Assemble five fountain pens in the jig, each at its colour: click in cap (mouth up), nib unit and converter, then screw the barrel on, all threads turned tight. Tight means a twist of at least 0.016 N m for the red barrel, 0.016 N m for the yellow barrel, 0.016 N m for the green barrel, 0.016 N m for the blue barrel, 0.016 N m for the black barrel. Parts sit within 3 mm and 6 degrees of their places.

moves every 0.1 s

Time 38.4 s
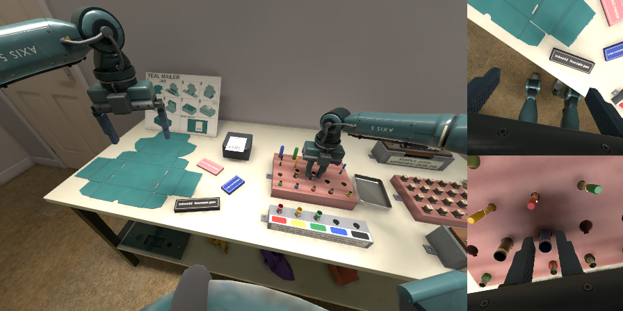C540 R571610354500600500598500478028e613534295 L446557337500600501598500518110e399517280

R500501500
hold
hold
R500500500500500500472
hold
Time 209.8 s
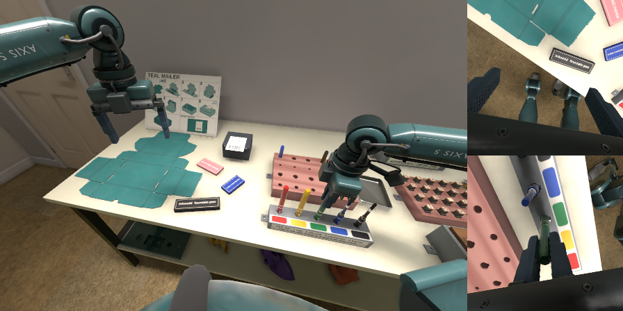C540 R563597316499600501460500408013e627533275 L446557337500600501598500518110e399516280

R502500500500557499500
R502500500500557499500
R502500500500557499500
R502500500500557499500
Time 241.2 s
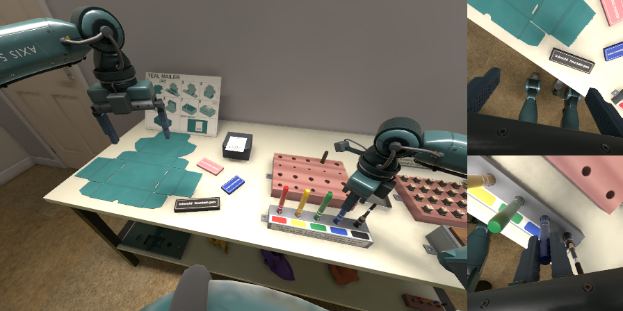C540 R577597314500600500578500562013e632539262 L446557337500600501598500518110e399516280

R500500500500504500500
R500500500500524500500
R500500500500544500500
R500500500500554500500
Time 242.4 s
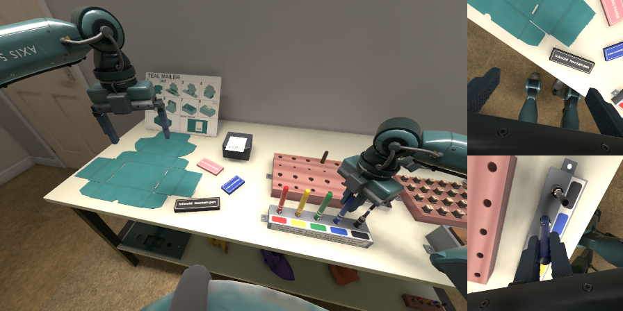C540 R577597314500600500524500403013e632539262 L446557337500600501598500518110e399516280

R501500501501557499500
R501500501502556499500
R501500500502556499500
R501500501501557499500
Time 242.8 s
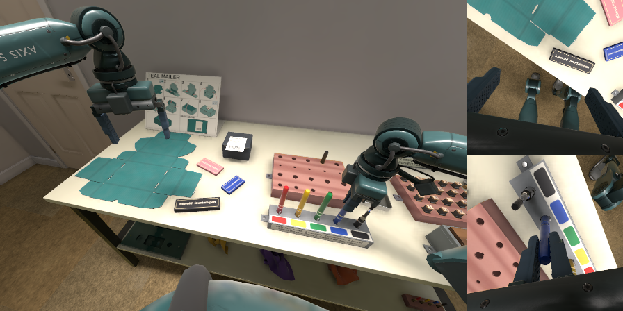C540 R576597314500600501444501417013e632539262 L446557337500600501598500518110e399516280

R501500501501557500500
R501500500501557499500
R501500500501557499500
R501500500501557499500
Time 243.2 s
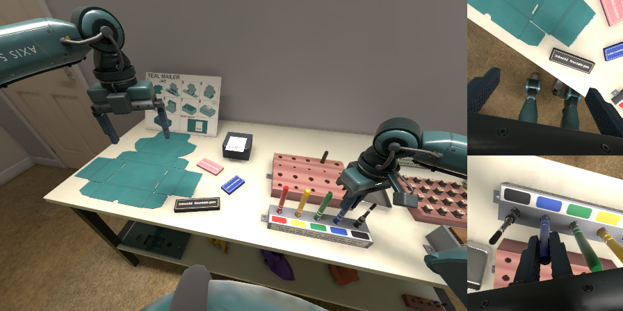C540 R576597314500600501401500486013e632539262 L446557337500600501598500518110e399516280

R501500500501557499500
R501500500500556499500
R501500500500556500500
R501500500501557499500
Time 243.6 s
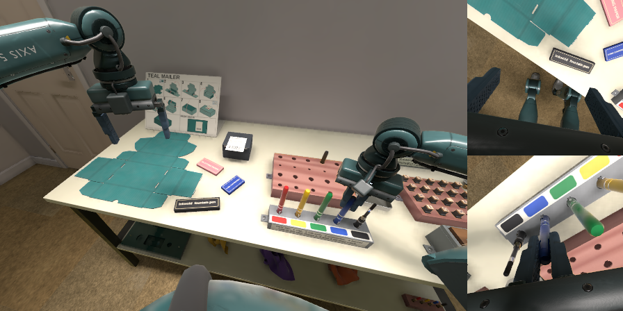C540 R577597314500600500423500564013e632539262 L446557337500600501598500518110e399516280

R501500500501557499500
R501500500500557499500
R501500500500557500500
R501500500500557499500
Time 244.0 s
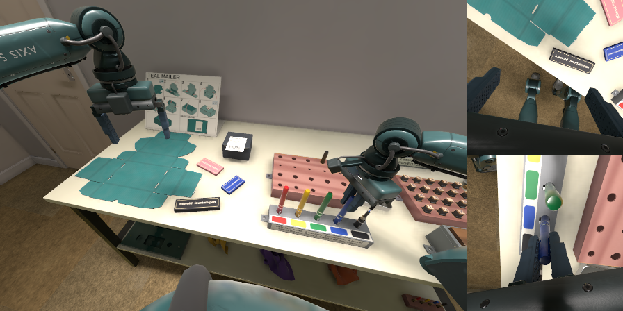C540 R577597314500600500496500600013e632539262 L446557337500600501598500518110e399516280

R501500500500553499500
R501500500500533499500
R501500500500513499500
hold
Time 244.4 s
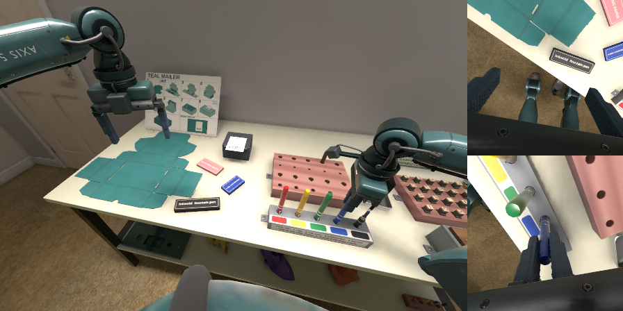C540 R577597314500600500545500589013e632539262 L446557337500600501598500518110e399516280

hold
R501500500500499500510
R501500500500499500507
hold
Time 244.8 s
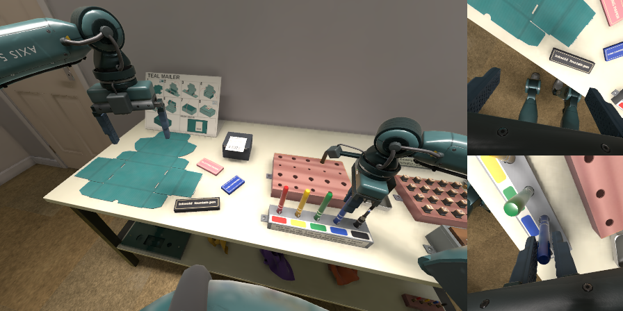C540 R577597314499600500545500589020e632539262 L446557337500600501598500518110e399516280

hold
R499500500500496499500
R499500500500478499500
R500500500500459500500
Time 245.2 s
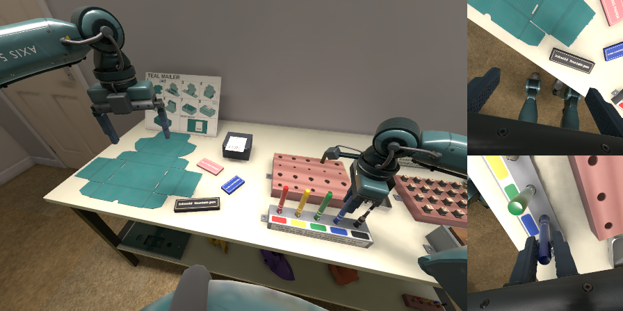C540 R577597314500600500533500594020e632540263 L446557337500600501598500518110e399516280

R500500500500449500500
R500500500499447500500
R500500500499447500500
R500500500499447500500
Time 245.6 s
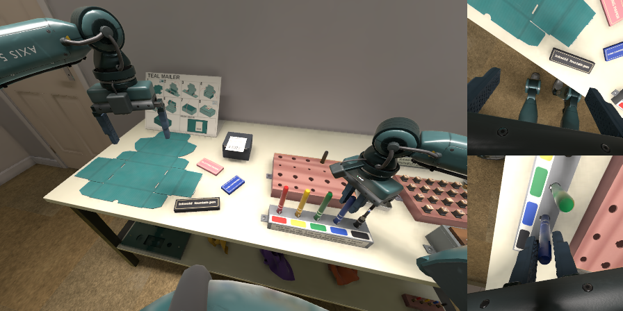C540 R577597314500600500459500591020e632540263 L446557337500600501598500518110e399516280

R500500500500447500500
R500500500500447500500
R500500500500447500500
R500500500499447500500
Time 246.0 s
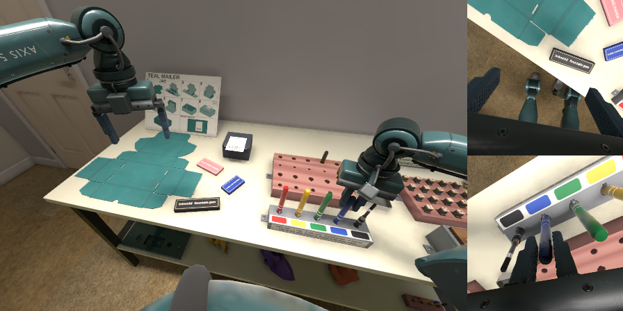C540 R577597314501600501407500536020e632539262 L446557337500600501598500518110e399516280

R500500500499447500500
R500500500500447500500
R500500500500447500500
R500500500500447500500
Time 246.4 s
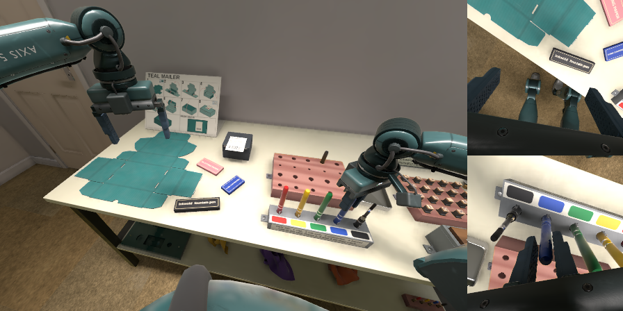C540 R577597314501600501408501460020e632539262 L446557337500600501598500518110e399516280

R500500500499447500500
R500500500499447499500
R500500500500447499500
R500500500500447500500
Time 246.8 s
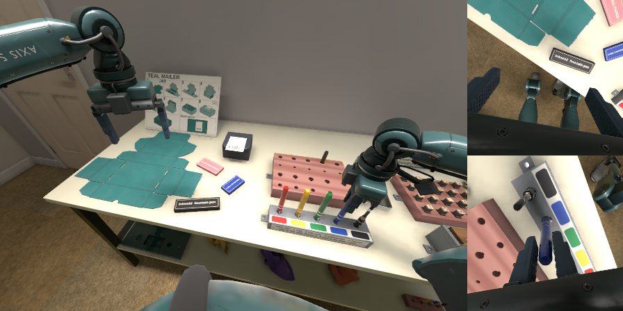C540 R577597314501600501463502407020e632540262 L446557337500600501598500518110e399516280

R500500500499447500500
R500500500499447500500
R500500500499447500500
R500500500499447500500
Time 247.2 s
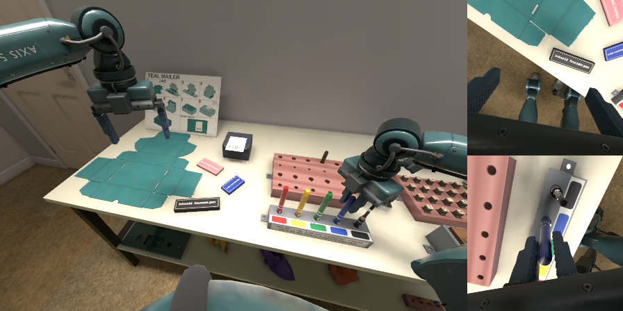C540 R577597314500600501540501408020e632539262 L446557337500600501598500518110e399516280

R500500500499447500500
R500500500500447500500
R500500500500447500500
R500500500500447499500
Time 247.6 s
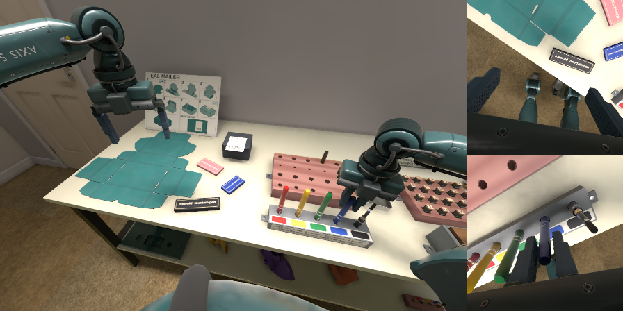C540 R577597314500600501593501463020e632539262 L446557337500600501598500518110e399516280

R500500500499447499500
R500500500499447500500
R500500500499447500500
R500500500500451500500
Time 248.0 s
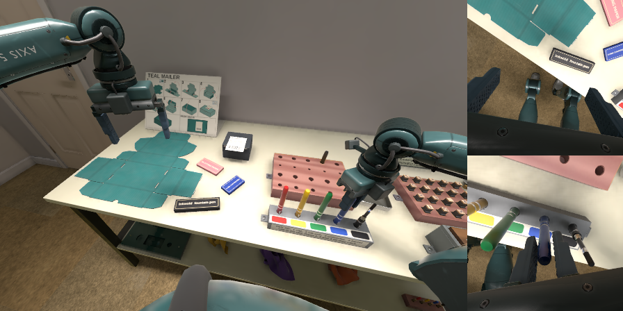C540 R577597314500600500592500539020e632540262 L446557337500600501598500518110e399516280

R500500500500469500500
R500500500500488500500
hold
R500500500500500500480
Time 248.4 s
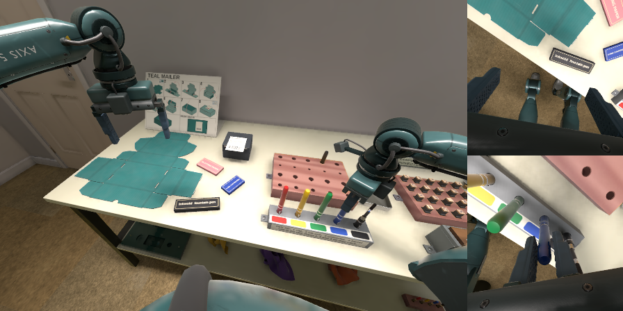C540 R577597314500600501578500563020e632540262 L446557337500600501598500518110e399516280

hold
hold
hold
R500500500500504500500
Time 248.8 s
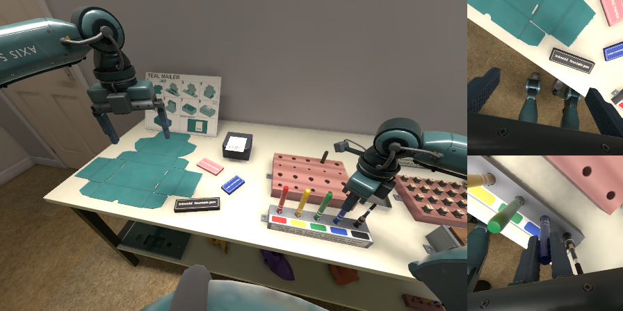C540 R577597314500600500578500563014e632540262 L446557337500600501598500518110e399516280

R500500500500523500500
R500500501500544500500
R500500501501555500500
R501500500501557500500
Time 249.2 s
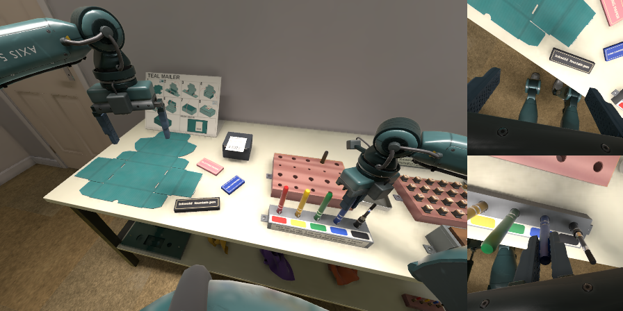C540 R577597314499600500599500514014e632540262 L446557337500600501598500518110e399516280

R501500501501557500500
R501500501501557500500
R501500501501557499500
R501500501501556499500
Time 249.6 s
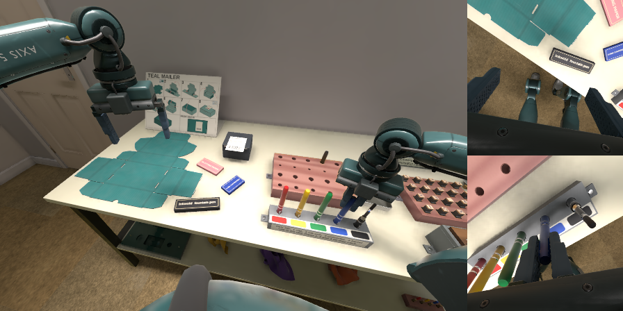C540 R577597314499600500577501436014e632540262 L446557337500600501598500518110e399516280

R501500501501556499500
R501500501501557499500
R501500501502557499500
R501500501502557499500
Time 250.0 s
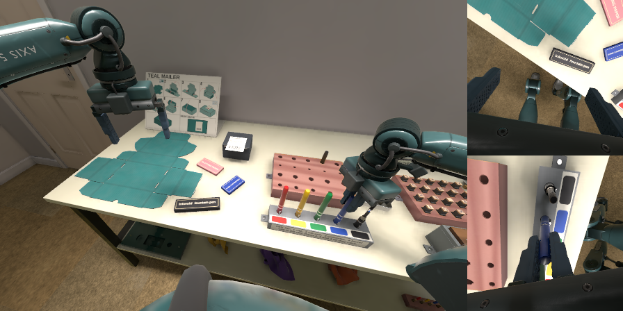C540 R576597314500600501504501400014e632540262 L446557337500600501598500518110e399516280

R501500501501557499500
R501500501501557499500
R501501500501557499500
R501501500501557499500
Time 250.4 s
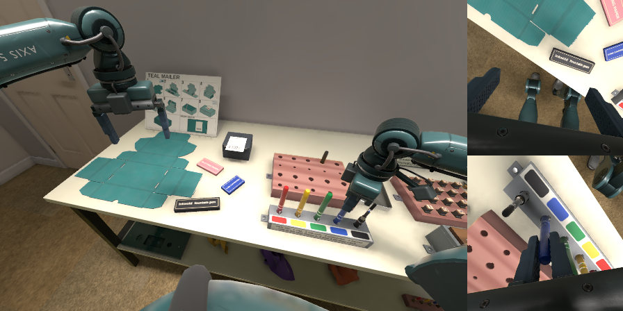C540 R576597314500600501429500430013e632540263 L446557337500600501598500518110e399517280

R501501500501557499500
R501501500501556499500
R501501500501556499500
R501501500501557500500
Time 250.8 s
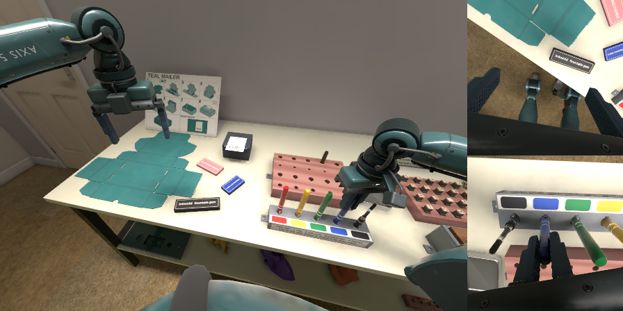C540 R576597314500600501400500506013e632540263 L446557337500600501598500518110e399517280

R501501500501557500500
R501501500500557499500
R501501500500557499500
R501501500500557499500
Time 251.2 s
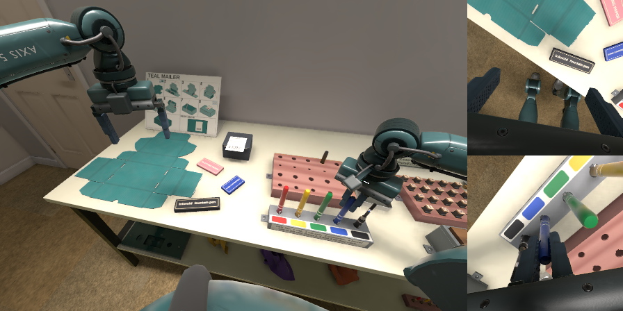C540 R577598314500600500438500578013e632540262 L446557337500600501598500518110e399516280

R501501500501556499500
R501501500501556499500
R501501500500557500500
R501501500500553500500
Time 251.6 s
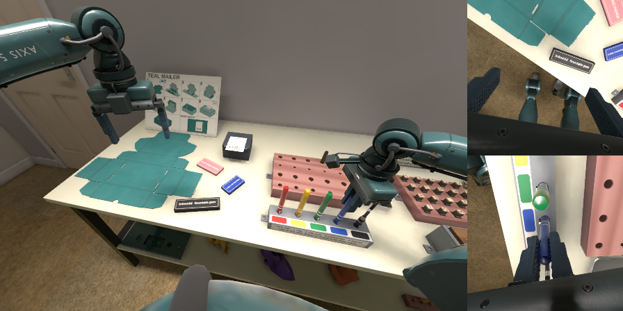C540 R577598314499600500516500599013e632540262 L446557337500600501598500518110e399516280

R501501500500534499500
hold
hold
hold
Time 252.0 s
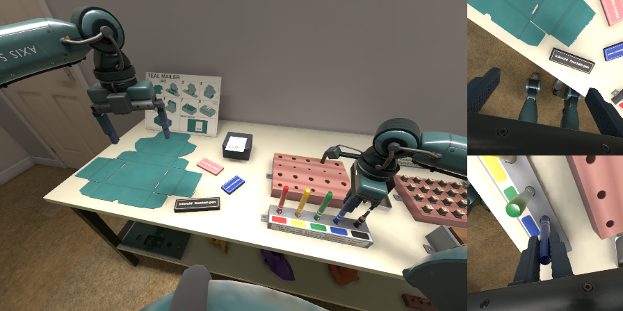C540 R577598314500600500544500590013e632540262 L446557337500600501598500518110e399516280

R501501500500500499510
R501501500500500499506
hold
hold
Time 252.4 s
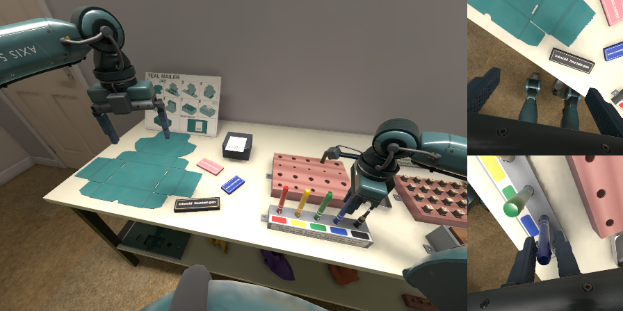C540 R577598314500600500545500589023e632540262 L446557337500600501598500518110e399516280

R499499500500487500500
R499499500500465500500
R500500500500449500500
R500500500499444500500
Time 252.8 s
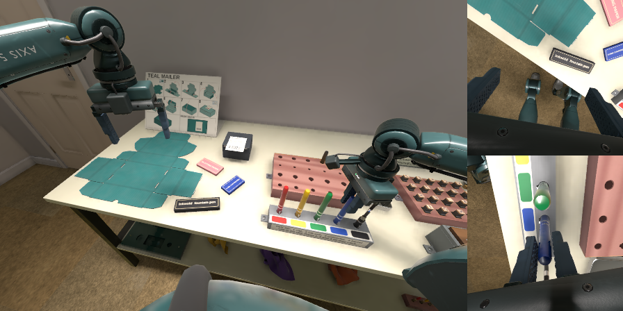C540 R577598314500600500492500600019e632540262 L446557337500600501598500518110e399516280

R500500500499443500500
R500500500499443500500
R501500500500443500500
R500500500500444500500
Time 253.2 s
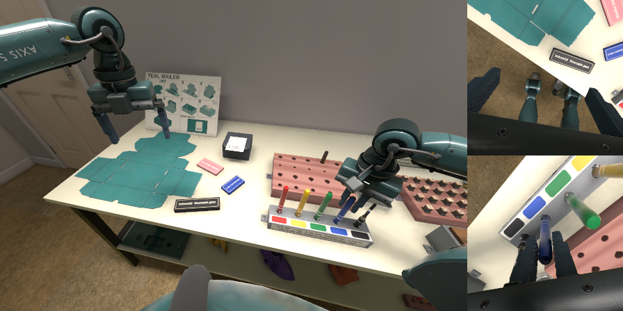C540 R577598314500600500421500561019e632540262 L446557337500600501598500518110e399516280

R500500500500444500500
R500500500499443499500
R500500500499443499500
R500500500499443500500
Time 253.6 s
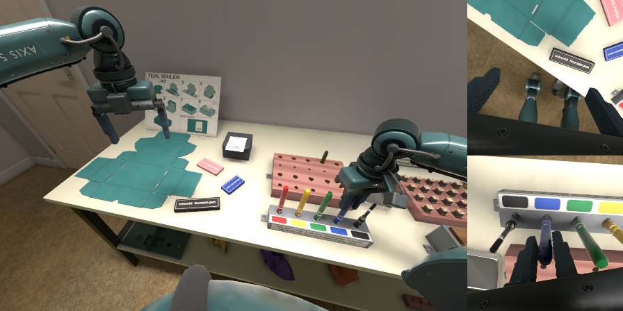C540 R577598314501600501402501482019e632541263 L446557337500600501598500518110e399516280

R500500500499444500500
R500500501500444500500
R500500501500443500500
R500500500499443500500
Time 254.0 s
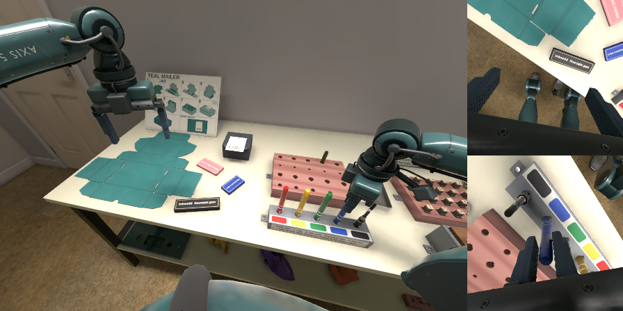C540 R577598314501600501447502415019e632540262 L446557337500600501598500518110e399516280

R500500500499443500500
R500500500499443500500
R500500500500443500500
R500500500500443500500
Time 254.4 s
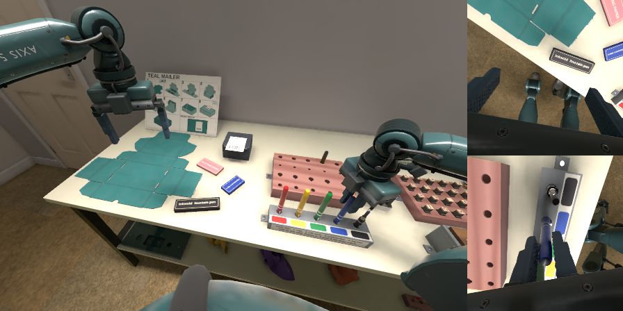C540 R577598314500600502527502404019e632540262 L446557337500600501598500518110e399516280

R500500500499444499500
R500500500499444499500
R500500500499443500500
R500500500499443500500
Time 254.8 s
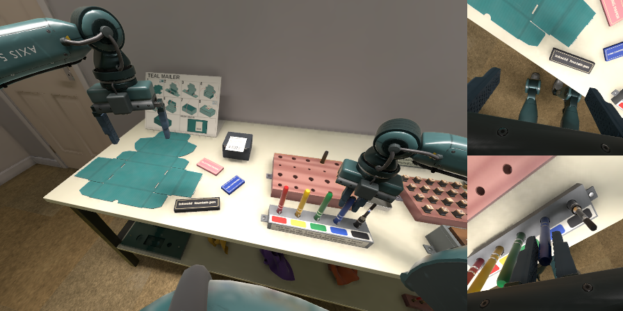C540 R577598314500600501590501456019e632540262 L446557337500600501598500518110e399516280

R500500500499444500500
R500500500499444500500
R500500500500443500500
R500500500500443500500
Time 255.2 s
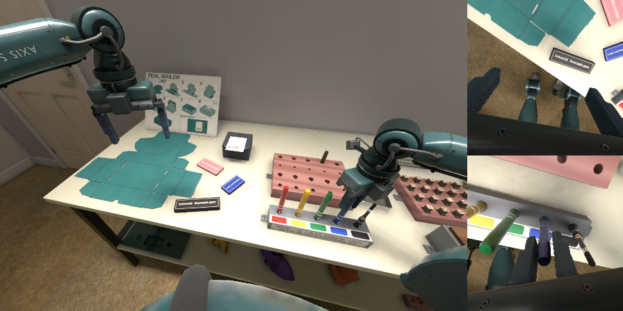C540 R577598314499600501593500536019e632540262 L446557337500600501598500518110e399516280

R500500500500456499500
R500500500500478499500
R499500500500494500500
hold
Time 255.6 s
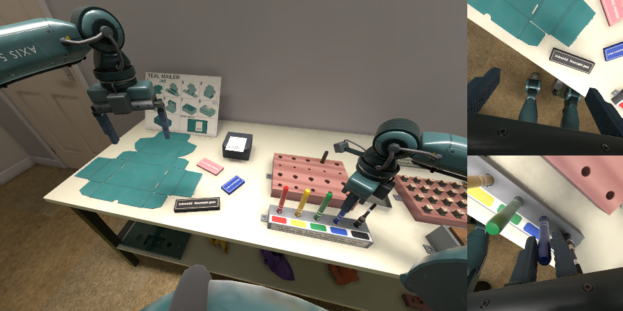C540 R577598314500600501578500562019e632540262 L446557337500600501598500518110e399516280

R500500500500500500480
hold
hold
hold
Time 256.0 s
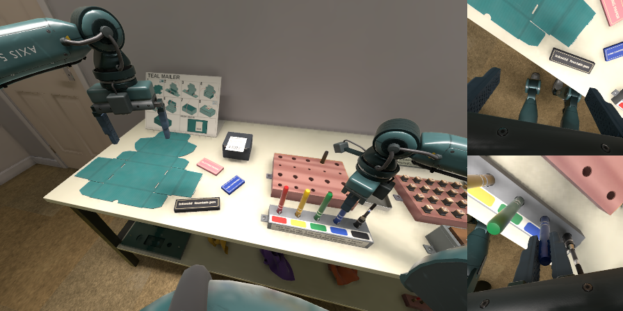C540 R577598314500600501578500562013e632540262 L446557337500600501598500518110e399516280

R501500500500511500500
R501500500500531500500
R501500500500546500500
R501500500501550500500
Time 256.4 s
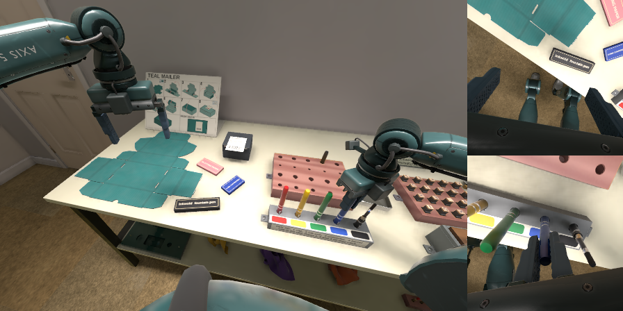C540 R577598314499600500598501519013e632540262 L446557337500600501598500518110e399516280

R500500500501550499500
R500500500501551499500
R501500501501551500500
R501500501501550500500
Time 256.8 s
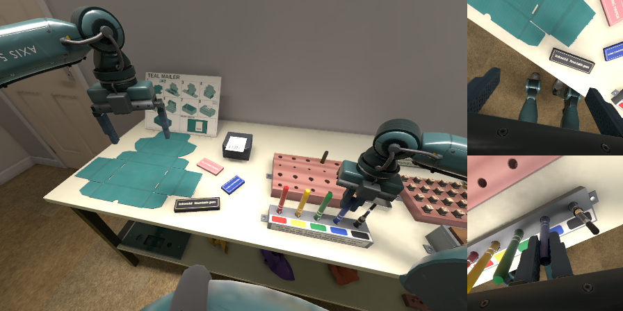C540 R577598314499600501585501447013e632540262 L446557337500600501598500518110e399516280

R501500501501550500500
R501500501501551500500
R501500501501551499500
R501500501501551499500
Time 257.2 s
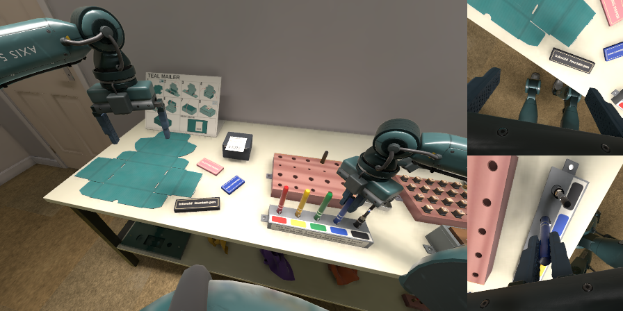C540 R577598314500600500527500404013e632540262 L446557337500600501598500518110e399516280

R501500501501551499500
R501500501502551499500
R500500500501551499500
R499500501501551500500
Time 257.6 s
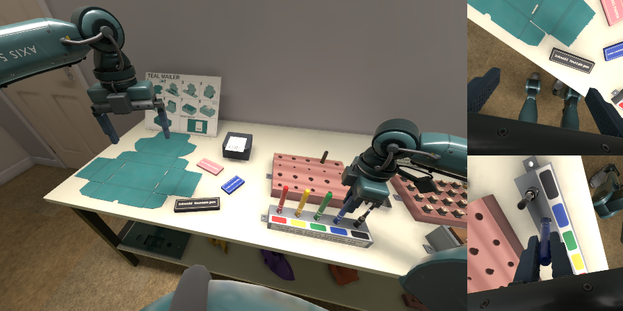C540 R577598314501600500455500411014e632541263 L446557337500600501598500518110e399516280

R500500501502540500500
R501500501502521500500
hold
hold
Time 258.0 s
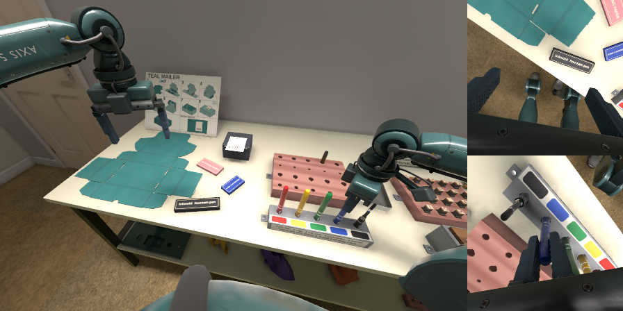C540 R577598314501600500433501426014e632541262 L446557337500600501598500518110e399516280

R500500501501501500514
hold
hold
R500501500
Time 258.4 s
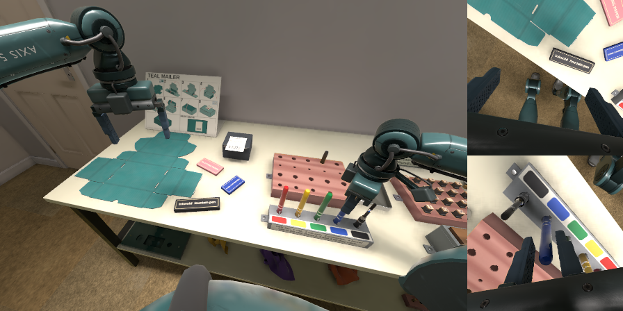C540 R577598314500600501432501427028e632541262 L446557337500600501598500518110e399516280

R500499500500498500500
R500492500500492500500
R500483500500485500500
R500475500500482500500
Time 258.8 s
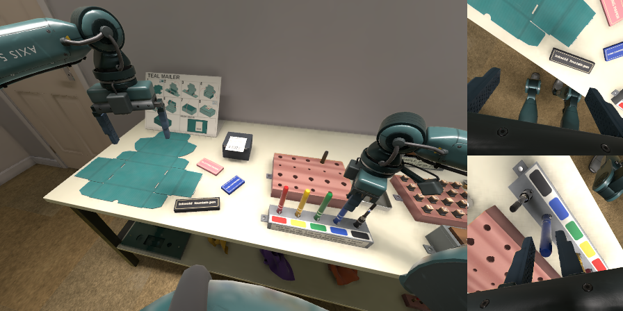C540 R577593314500600502444502417028e632540262 L446557337500600501598500518110e399516280

R500473502500482500500
R502482510499482500500
R504494520499481500500
R506501529499481500500
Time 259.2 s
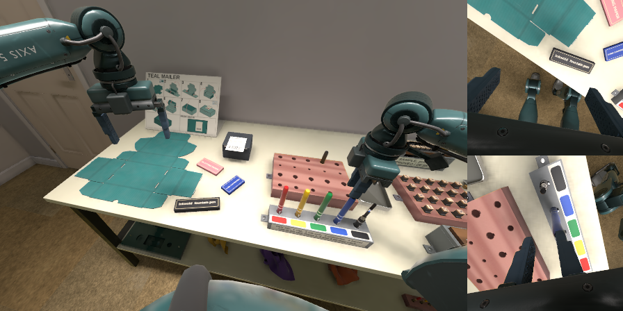C540 R578587320500600501469501405028e631543265 L446557337500600501598500518110e399516280

R507503533500481500500
R507504534500482500500
R507505533500482499500
R507505533500481499500
